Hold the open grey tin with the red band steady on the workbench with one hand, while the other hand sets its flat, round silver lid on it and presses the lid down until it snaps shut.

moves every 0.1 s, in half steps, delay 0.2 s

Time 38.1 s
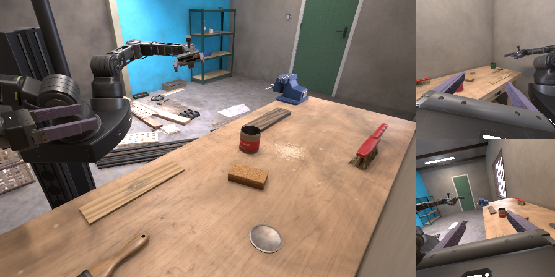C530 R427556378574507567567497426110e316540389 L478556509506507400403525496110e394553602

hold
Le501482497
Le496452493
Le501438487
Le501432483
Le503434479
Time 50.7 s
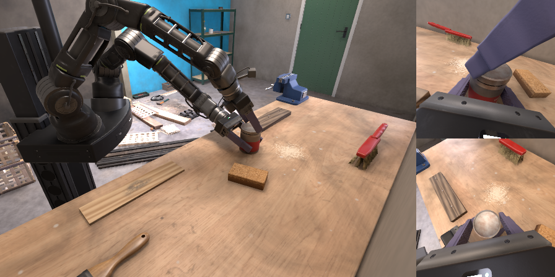C530 R540591432553583520535500406072e427501437 L543608427573537442438500422071e428529476

R497498502
R497504502
R497508499
R497508499
R497506502
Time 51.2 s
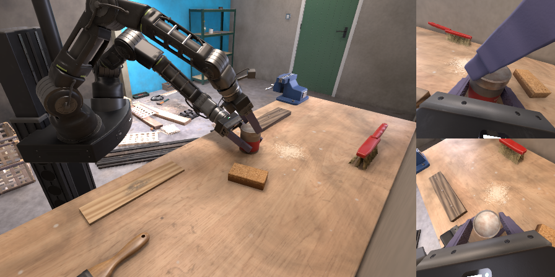C530 R539592432553583520535500406072e428502437 L543608427573537442438500422071e428529476

R498508504
R498510504498502501500
R497514502
R497518502
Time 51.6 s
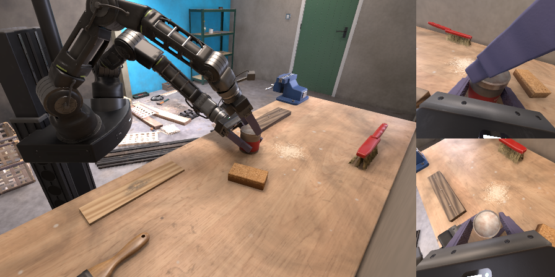C530 R540593432553582519534500406072e428502437 L543608427573537442438500422071e428529476

R498498501500500500500
L498498501
hold
hold
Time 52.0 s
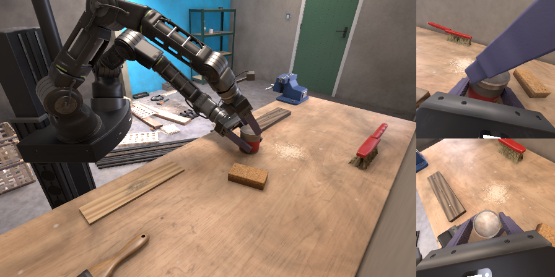C530 R540593432553582519534500406072e428502437 L543608427573537442438499422071e428529476

hold
hold
R497498502498500501516 L498500501500500500521
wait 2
R498498504500498500500
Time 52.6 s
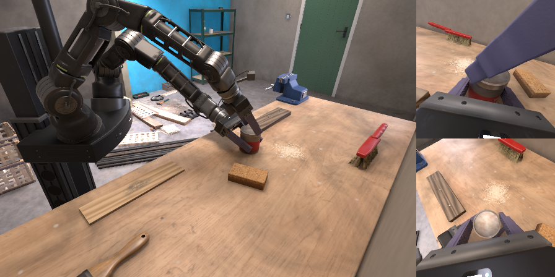C530 R540593432553583519534500406072e428502438 L543608427573537442438499422071e428529476

hold
R498498501500500500500
hold
hold
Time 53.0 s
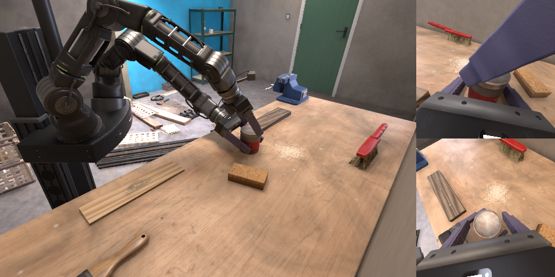C530 R540593432553583519534500406088e428502437 L543608427573538442438500422092e428529476

R498496501 L498496504500500500518
R496484500 L487490510501500502500
R492470498 L473482521503500505500
R486450492 L454470536507500507500
R482434483500500500522 L441460549509500511500
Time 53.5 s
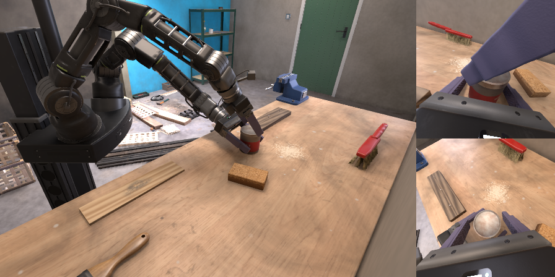C530 R539591432553583519535500406088e426501437 L541607428572539443438499422096e426525477

R479428471 L437450551510500513500
R477434460 L441444549510500513500
R479444459 L448442542509500511500e463428561
R483454466 L460446534509500511500e468442562
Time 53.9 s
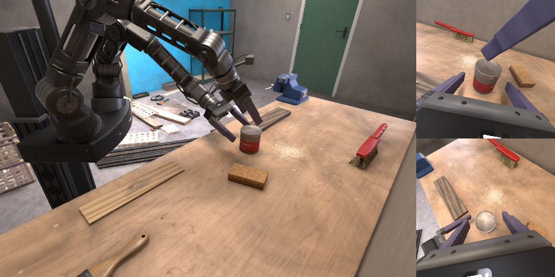C530 R535577426553583519534500406094e420496434 L529597438569548446438500421110e417507486

R490468476 L473460524507502507500
R492482486 L483476515503500505500
R496490493 L491488508502500503500
R497496499
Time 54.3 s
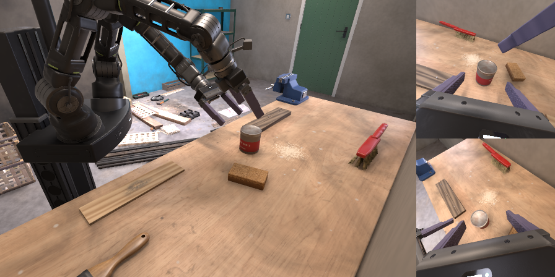C530 R533568419553583519534500406110e417494431 L521587444566555448438500422110e411498497

hold
hold
hold
hold
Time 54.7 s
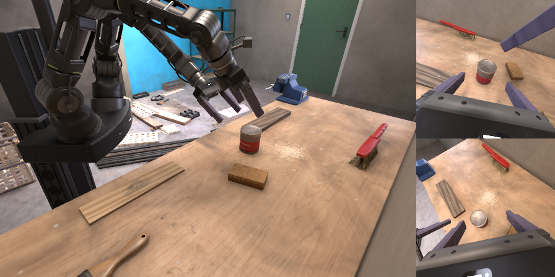C530 R532568419553583519534500406110e417494431 L521587445565556449438500422110e411497498

hold
R497500502
hold
hold
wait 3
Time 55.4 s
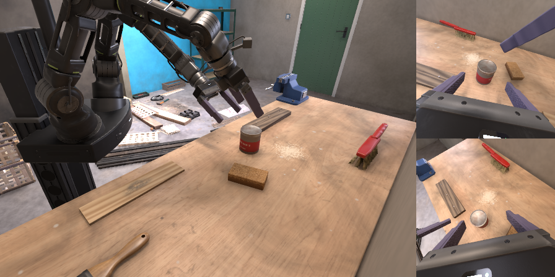C530 R532568419553583519534500406110e417494431 L521587445565556448438500422110e411497498

hold
hold
hold
hold
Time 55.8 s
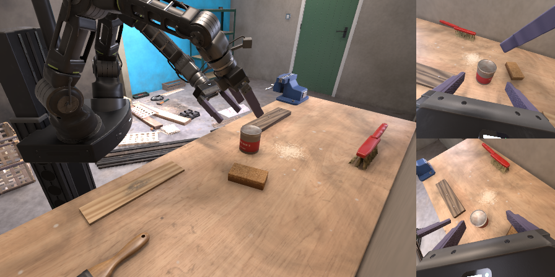C530 R532568419553583519534500406110e417494431 L521587445565556448438500422110e411497498

hold
hold
hold
hold
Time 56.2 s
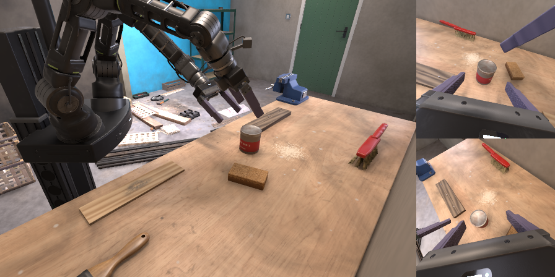C530 R532568419553583519534500406110e417494431 L521587445565556448438500422110e411497498

done
